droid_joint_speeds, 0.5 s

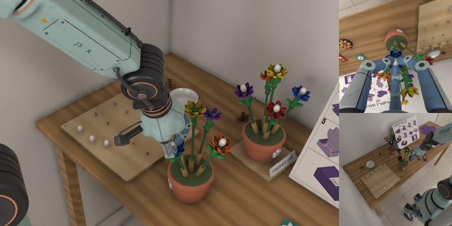R joints 21 -11 140 32 27 -91, 330 -77 1007, 37 6 -93, 65 69 31, 8, tips 0 -11 146, 10 7 146, -10 6 146. Torso joints 248. Base. Camera -164 -546 1658, 55 54 -64, 71 -71 2

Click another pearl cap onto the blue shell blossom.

[0.00, -0.01, -0.01, -0.02, 0.02, 0.02, 1.00, 0.000, 0.000, 0.000, 0.000, 0.000, 0.000, 0.000, 0.000, 0.000, 0.000, 0.000, 0.000, 0.000]
